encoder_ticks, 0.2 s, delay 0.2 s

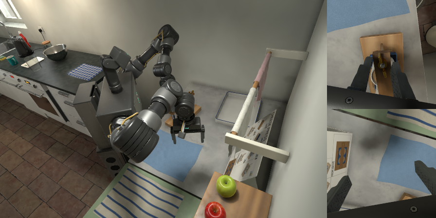R joints 159 46 -126 130 -77 45 84, 360 -330 330, 0 0 -100, -98 17 0, 110. L joints 125 8 -104 137 -59 18 -118, 326 72 178, -1 0 -100, -38 92 0, 33. Torso joints 670. Base. Camera 283 -887 1026, -1 75 -66, 98 -12 -14
3856,2574,613,3530,1176,2559,3008,110,3469,2138,868,3605,1382,2251,707,33,670,0,0,2048

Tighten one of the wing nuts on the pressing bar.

3825,2540,663,3568,1233,2558,2996,98,3504,2175,884,3589,1373,2310,789,33,670,0,0,2048
